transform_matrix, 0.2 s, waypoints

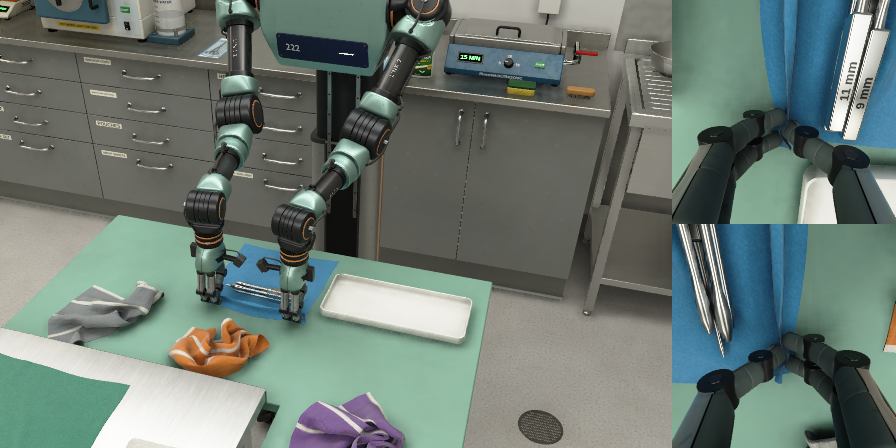R 574 -101 867, 0 0 -100, 100 0 0, 0, tips 0 -6 145, 12 7 147, -12 7 147. L 573 93 867, 0 0 -100, -100 0 0, 0, tips 0 6 146, 12 -7 147, -12 -8 146. Base. Camera 1686 537 1884, -80 -25 -55, -31 95 1
right matrix: 0.000 1.000 0.003 0.574 1.000 0.000 0.000 -0.101 0.000 0.003 -1.000 0.867; gripper: 0.000; thumb: 0.000 -0.006 0.145; index: 0.012 0.007 0.147; middle: -0.012 0.007 0.147
left matrix: 0.004 -1.000 -0.001 0.573 -1.000 -0.004 -0.002 0.093 0.002 0.001 -1.000 0.867; gripper: 0.000; thumb: 0.000 0.006 0.146; index: 0.012 -0.007 0.147; middle: -0.012 -0.008 0.146
base: 0.000 0.000 0.000

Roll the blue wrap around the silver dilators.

right matrix: -0.001 1.000 -0.001 0.574 1.000 0.001 -0.001 -0.101 -0.001 -0.001 -1.000 0.863; thumb: 0.000 -0.004 0.145; index: 0.012 0.002 0.147; middle: -0.012 0.003 0.146
left matrix: 0.005 -1.000 -0.003 0.573 -1.000 -0.005 -0.001 0.094 0.001 0.003 -1.000 0.863; gripper: 0.001; thumb: 0.000 0.004 0.145; index: 0.012 -0.003 0.146; middle: -0.012 -0.004 0.146
